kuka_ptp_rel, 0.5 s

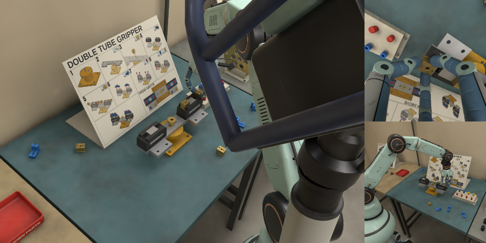R joints 38 35 80 5 59 -130, 446 -352 132, -1 0 -100, 1 100 0, 18, tips 0 -15 145, 15 9 146, -16 9 146. Torso joints 273. Base. Camera -33 484 889, 39 -61 -69, -79 -60 8

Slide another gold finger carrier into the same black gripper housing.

PTP_REL {A1 -0.97, A2 -0.94, A3 1.71, A4 -0.08, A5 -0.84, A6 0.94}
GRIP(2.5)
SET_index({index_x -0.9, index_y 0.2, index_z -0.8})
